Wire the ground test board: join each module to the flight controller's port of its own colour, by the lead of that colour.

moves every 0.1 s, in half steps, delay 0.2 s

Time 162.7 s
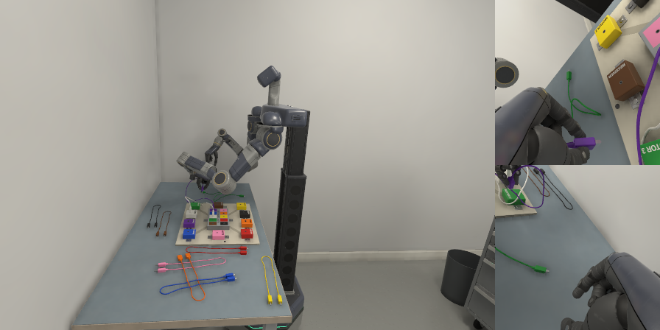C516 R444633700509599489424500435015t515526625i515569626m506543574r490540566l479539559e510626693 L441644615483591537409500458000t513465624i516444626m507455563r490457556l478458551e479608542

L500470453502438502500t504479492i504520491
L500474455502438502500t504477491i504522490e571532485
L500478453502438502500
L500484453502440502500t505477491
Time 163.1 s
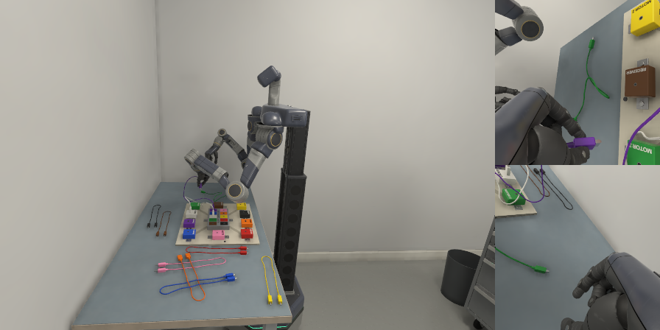C516 R444633700509599489424500435015t515526625i515569626m506543574r490540566l479539559e510626693 L440636605468590528435500424000t513464625i516444626m507455563r490457556l478458551e494617535

L498486454501440504500
L498488454499438504500
L498492454499438504500
L497496456499438504500
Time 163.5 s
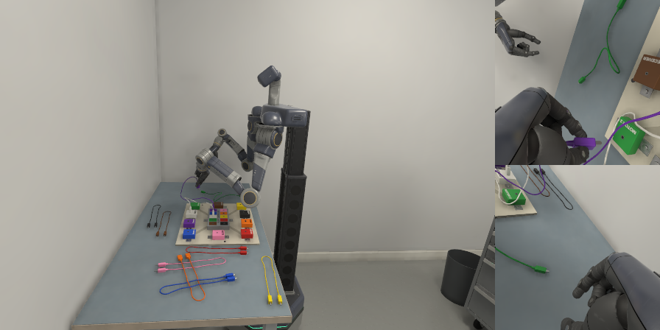C516 R444633700509599489424500435015t515526625i515569626m506543574r490540566l479539559e510626693 L438632593455589508483500402000t512464624i518444626m507455563r490457556l478458551e510624536

L495498456499438504500
L496500454498438502500
L494502454498438502500
L494504454497438503500
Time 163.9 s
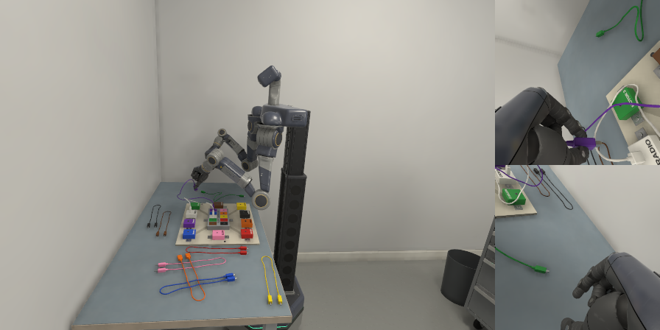C516 R444633700509599489424500435015t515526625i515569626m506543574r490540566l478539559e510626693 L437631582455588486530500405000t512463624i518444626m507455563r490457556l478458551e523629547

L494508454495438503500t507478491
L492512453495440503500
L492516453495440503500
L492522453496438501500
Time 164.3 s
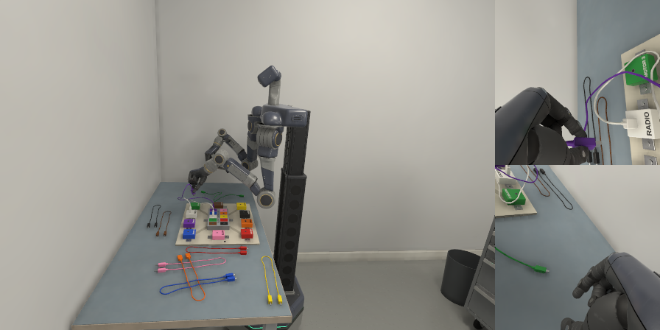C516 R444633700509599489424500435015t515526625i515569626m506543574r490540566l479539559e510626693 L436632571466587465571499430000t513463624i518444626m507455563r490457556l478458551e530631557

L490526453496438501500
L490536451496438501500
L492550453498440502500t506480493i502520492
L493558457498448502500t506478492i502522491
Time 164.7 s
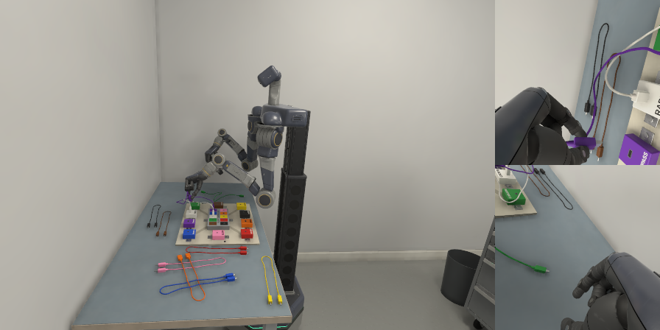C516 R444633700509599489424500435015t515526625i515569626m506543574r490540566l479539559e510626693 L434638560486586450595498470000t513464624i518444626m507455563r490457556l478458551e530631557

L496556472498466502500i503522490
L499546487498484502500
L501526494500494500500t505485495i501516494
Lt505488496i502510496
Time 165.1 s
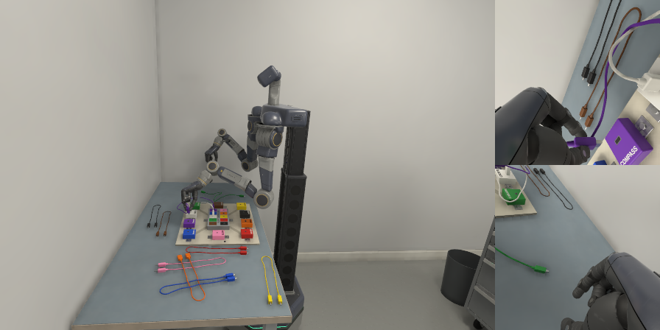C516 R444633700509599489424500435015t515526625i515569626m506543574r490540566l479539559e510626693 L433650553502585447600499502000t513464625i517445626m507455563r490457556l478458551e527631555

hold
Lt503488496
Lt501489497
hold
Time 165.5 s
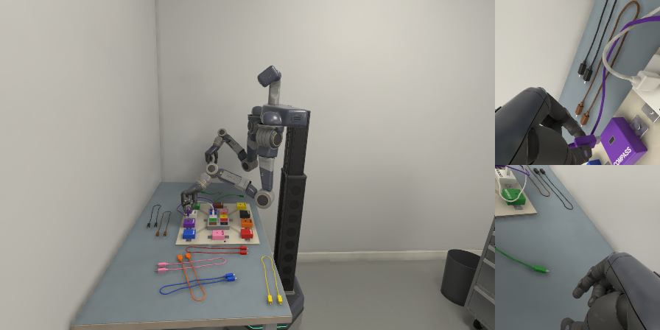C516 R444633700509599489424500435015t515526625i515569626m506543574r490540566l479539559e510626693 L433652552503585447600498504000t516464625i516443626m507455563r490457556l478458551e528631556

L504506501494500501500
L503516503484498498500e492498488
L503522505478496497500
L502520502478498497500t501487496i502513496
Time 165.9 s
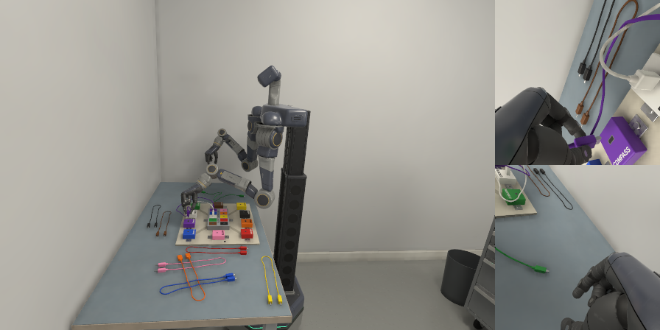C516 R444633700509599489424500435015t515526625i515569626m506543574r490540566l479539559e510626693 L433653552503583444600499504000t515465625i516444626m507455563r490457556l478458551e528631556

L501516504484500498500t501489496i502512496
L502510500
L503506497
L503504497t500489497
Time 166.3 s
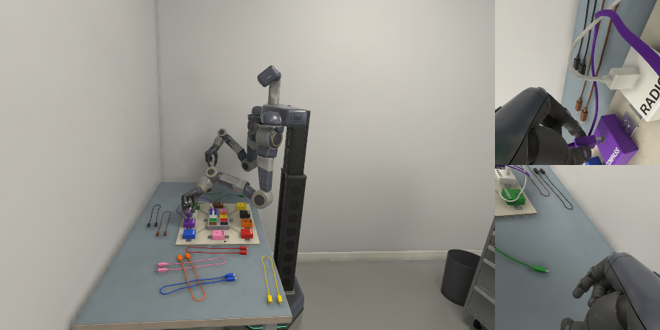C516 R444633700509599489424500435015t515526625i515569626m506543574r490540566l479539559e510626693 L433657553506574433600498506000t515465625i517444626m507455563r490457556l478458551e525631554

L503504497500498500500
L500504498500496500500
L500504500496496499500
L502504500486498499500
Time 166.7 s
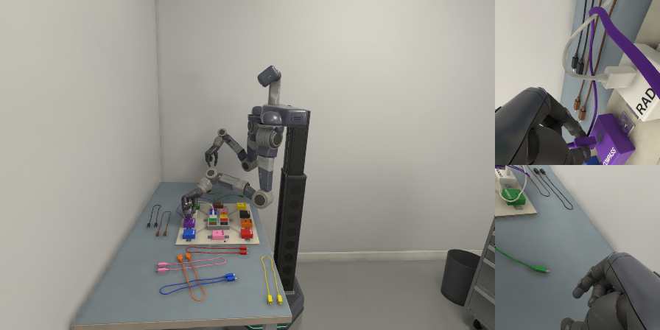C516 R444633700509599489424500435015t515526625i515569626m506543574r490540566l478539559e510626693 L433658552506574433600498506001t514465625i517444626m507455563r490457556l478458551e526631554

L502504500486500499500
L502502498498500500500t503487496i501512495
L503502497512498501500t504485495i502515494
L504500493526498502500t504483494i502516493
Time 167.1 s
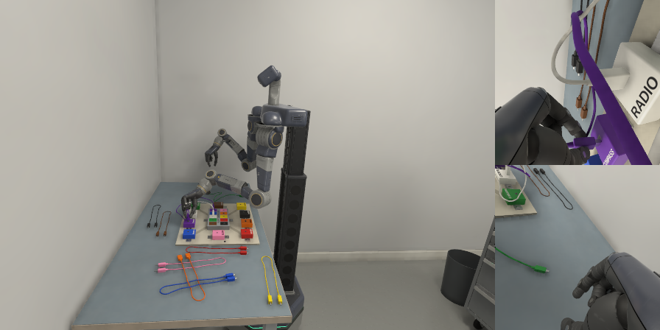C516 R444633700509599489424500435015t515526625i515569626m506543574r490540566l478539559e510626693 L433659553508569428600497508000t513465625i517444626m507455563r490457556l478458551e522630552

L504500493524498503500t504481494i503518493
L503504497508498502500t505479492i504521491
L502506498496500499500t505477491i504523490
L502506500490500498500t506478492
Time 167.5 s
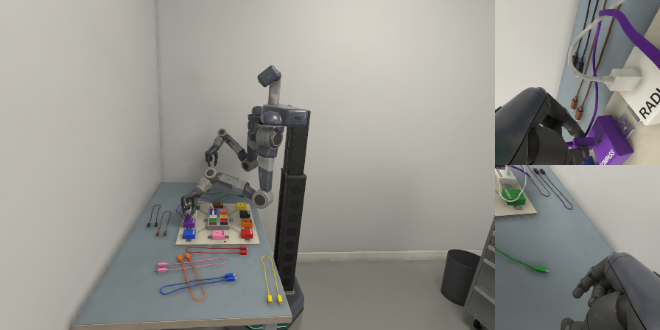C516 R444633700509599489424500435015t515526625i515569626m506543574r490540566l479539559e510626693 L433659552508578438600498509000t512464624i516444626m507455563r490457556l478458551e525631554

L502506500490498498500i504523490
L504506499
hold
hold
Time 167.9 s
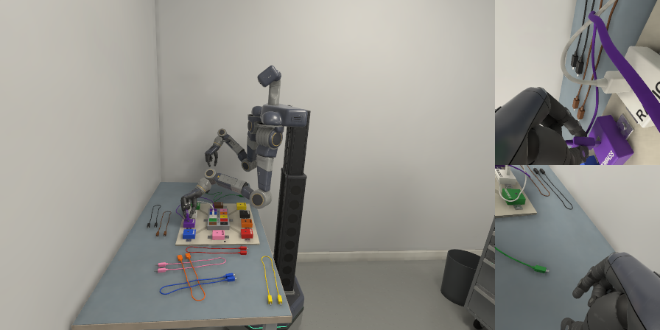C516 R444633700509599489424500435015t515526625i515569626m506543574r490540566l479539559e510626693 L433659553509574433599498510000t512463624i518444626m507455563r490457556l478458551e523630552

hold
Lt506479492
hold
hold
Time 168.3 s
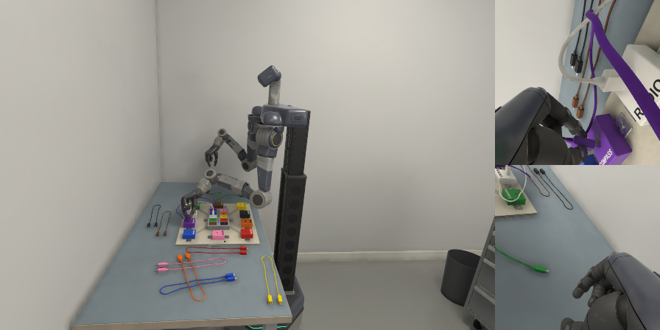C516 R444633700509599489424500435015t515526625i515569626m506543574r490540566l479539559e510626693 L433659552509574433599497510000t511462624i518444626m507455563r490457556l478458551e523630552

L502494498500500502500
L502486498499498506500
L502482498501492515500t506484495i501518493
L504486499500486527500t506490497i500511496
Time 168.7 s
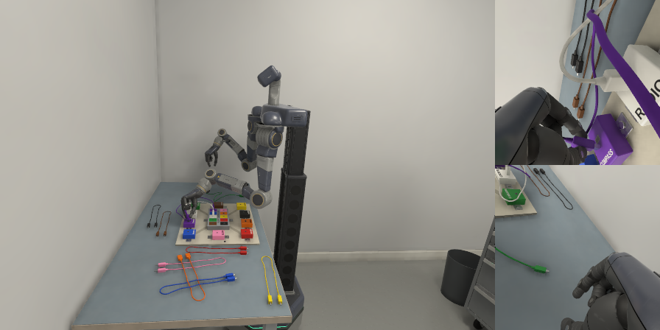C516 R444633700509599489424500435015t515526625i515569626m506543574r490540566l479539559e510626693 L433658552508574433599498511000t510462624i518444626m507455563r490457556l478458551e523630553

L505490497500480537500
L504490499499476543500
L502490498500478539500
L502492498499482531500
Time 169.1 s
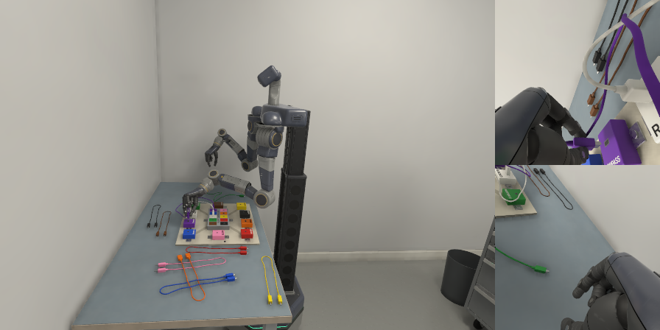C516 R444633700509599489424500435015t515526625i515569626m506543574r490540566l478539559e510626693 L434656552500575434595520523000t512464624i517444626m507455563r490457556l478458551e528631556

L502496498500490516500
hold
hold
L502506498497506487500
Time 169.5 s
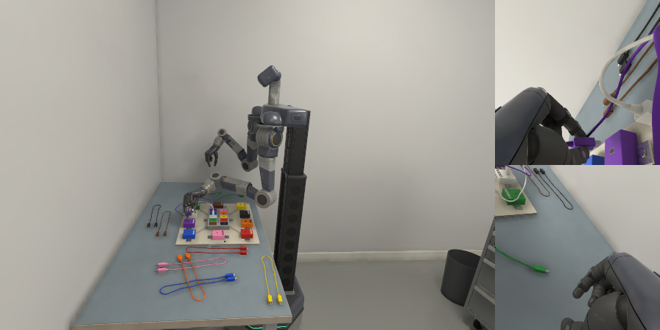C516 R444633700509599489424500435015t515526625i515569626m506543574r490540566l479539559e510626693 L433654552493574434587537533000t512464624i517444626m507455563r490457556l478458551e530631558

L502514500493512476500
L502516502493514474500
L502512502495512476500
L500508498
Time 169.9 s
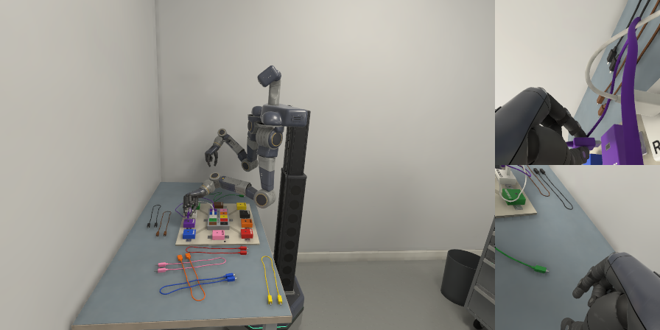C516 R444633700509599489424500435015t515526625i515569626m506543574r490540566l478539559e510626693 L433656552497573432591530528000t512464624i517444626m507455563r490457556l478458551e528631557

L501506496501502496500
L503504497
L502504498
L502504498500498502500
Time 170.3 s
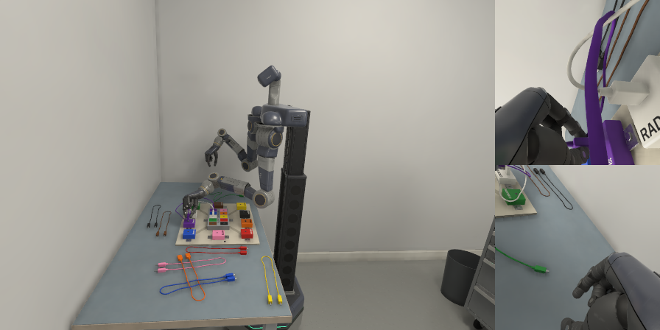C516 R444633700509599489424500435015t515526625i515569626m506543574r490540566l478539559e510626693 L433658552501572430596520522000t513464624i517444626m507455563r490457556l478458551e527631556

L500504498498496502500
L500506500490496498500
L502506500484498497500t503488496i502513495
L502504500492500498500t504486495i502515494
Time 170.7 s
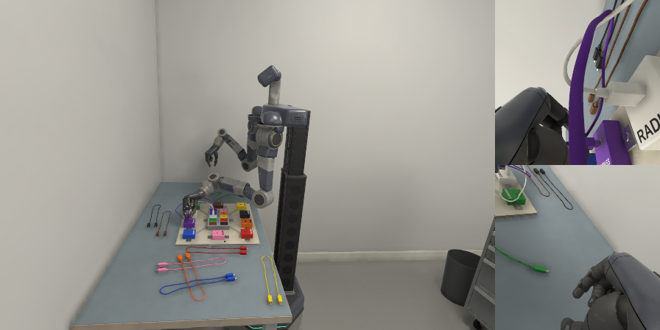C516 R444633700509599489424500435015t515526625i515569626m506543574r490540566l479539559e510626693 L433659552502571429595521523000t512464624i517444626m507455563r490457556l478458551e526631555

L503504497506498501500t504483494i502517493
L505502495520498502500t505481494i503519493
L505502495528500502500t506479493i504520492
L503502495516498502500t505478492i503523490
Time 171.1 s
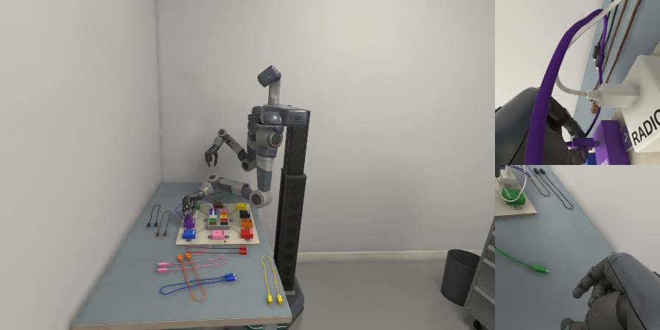C516 R444633700509599489424500435015t515526625i515569626m506543574r490540566l479539559e510626693 L433659552503569428595521524000t511464624i516444626m507455563r490457556l478458551e523630553

L503504497500498500500t506479492i501524489
L502506498492500498500
L504506501490498498500e483498486
L504504499492498498500
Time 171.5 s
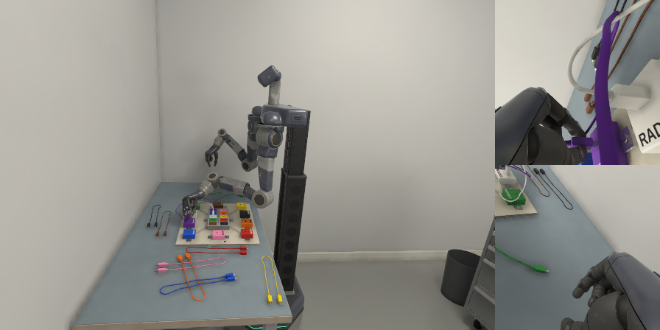C516 R444633700509599489424500435015t515526625i515569626m506543574r490540566l478539559e510626693 L433660552503575434595520526000t510462624i516443626m507455563r490457556l478458551e526631555

L503504497
L503504497500500500500
hold
hold
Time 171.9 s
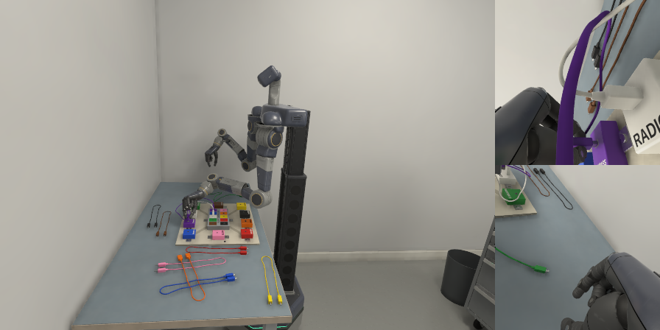C516 R444633700509599489424500435015t515526625i515569626m506543574r490540566l479539559e510626693 L433660553504572430594520526000t510462624i516444626m507455563r490457556l478458551e523630553

Lt508475490i506527487
Lt509469486i507533483
Lt509468485i507533482
hold
Li507533482
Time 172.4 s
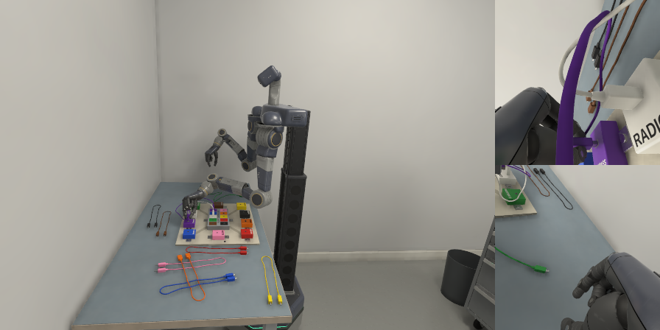C516 R444633700509599489424500435015t515526625i515569626m506543574r490540566l479539559e510626693 L433660553503572430594520526000t510462624i516444626m507455563r490457556l478458551e523630553

hold
hold
L507508497500498502500
L507512497
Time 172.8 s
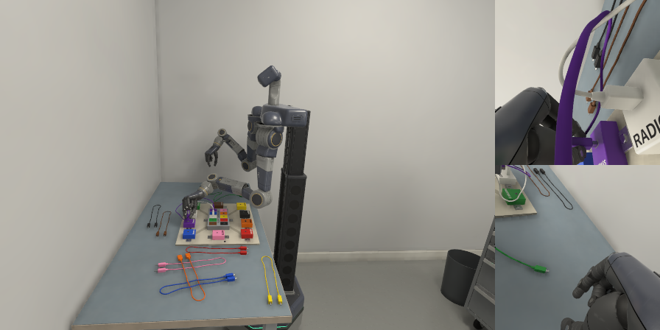C516 R444633700509599489424500435015t515526625i515569626m506543574r490540566l479539559e510626693 L433660553503572430594520526000t509462624i516444626m507455563r490457556l478458551e523630553

L509516498500498502500
L509518498500496502500
hold
L507514495
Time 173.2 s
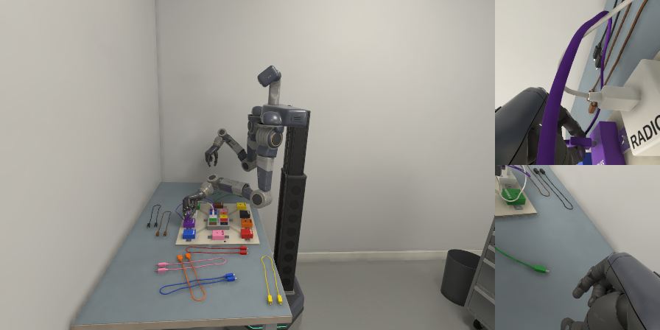C516 R444633700509599489424500435015t515526625i515569626m506543574r490540566l479539559e510626693 L433660553502571430594523526000t508461623i516443626m507455563r490457556l478458551e524630554

hold
L509514496
Lt511469485i507535481
Li507536480
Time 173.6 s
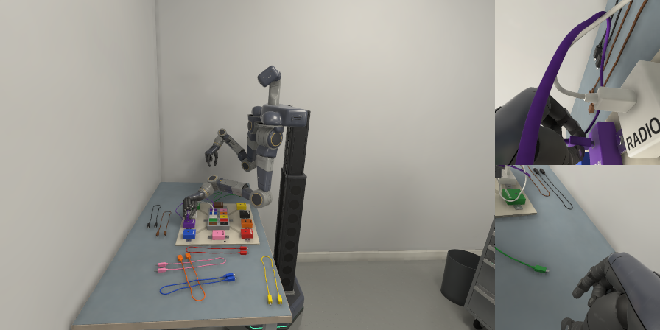C516 R444633700509599489424500435015t515526625i515569626m506543574r490540566l479539559e510626693 L433661553502571429593524527000t508460623i516443626m507455563r490457556l478458551e523630553

L509514496502498498500
L511518496499498504500
L513522497499498506500
L513522497500498502500
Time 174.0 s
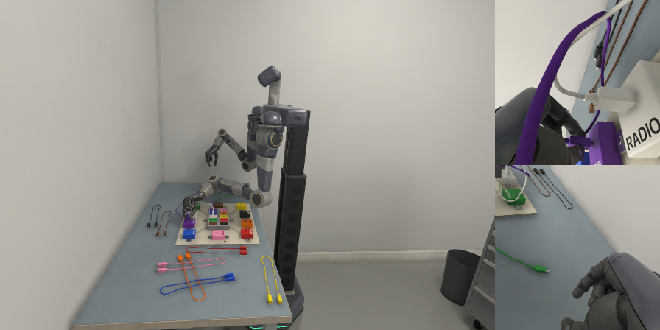C516 R444633700509599489424500435015t515526625i515569626m506543574r490540566l479539559e510626693 L433661553502571429593525527000t508460623i516443626m507455563r490457556l478458551e524630553

hold
L510518494503498497500
L510518494
Lt512469484i507539478
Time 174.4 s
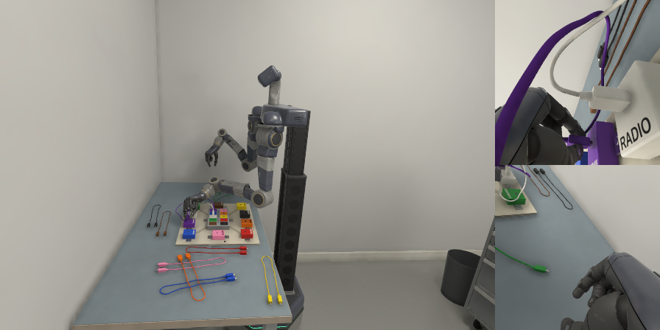C516 R444633700509599489424500435015t515526625i515569626m506543574r490540566l478539559e510626693 L434661553499569428591530527000t507458622i516442627m507455563r490457556l478458551e525631555

Lt513467482i508541476
L511518494
L513520495500498502500
L513522495499496506500
